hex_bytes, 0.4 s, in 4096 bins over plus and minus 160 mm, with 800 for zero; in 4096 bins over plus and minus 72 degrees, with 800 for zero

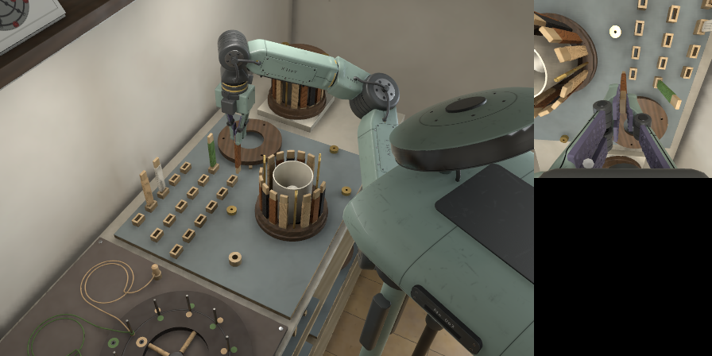R -79 834 966, -1 100 0, -93 -1 38, 7. Base. Camera 1916, 0 72 70, 100 0 0

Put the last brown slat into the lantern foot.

52836F8027FD7F777DFFD800800800
